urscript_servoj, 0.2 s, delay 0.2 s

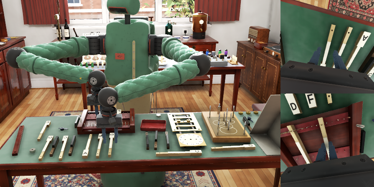R joints 92 39 -99 118 87 -82 -109, 659 -76 857, 0 0 -100, 14 -99 0, 11. L joints 91 24 -99 84 -88 81 67, 874 24 841, 0 0 -100, 14 -99 0, 40. Torso joints 576. Base. Camera 2026 288 1490, -93 -10 -34, -10 99 -1
servoj([1.6124, 0.6786, -1.7363, 2.0527, 1.5248, -1.4289, -1.9101]) # right
rq_move(229) # right
servoj([1.5897, 0.4217, -1.7346, 1.4585, -1.5418, 1.4102, 1.1696]) # left
rq_move(162) # left
set_torso([0.576])
set_base([0.000, 0.000, 0.0000])

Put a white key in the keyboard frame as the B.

servoj([1.6002, 0.6773, -1.7414, 2.0488, 1.5111, -1.4216, -1.9115]) # right
rq_move(254) # right
set_base([0.000, 0.000, 0.0001])
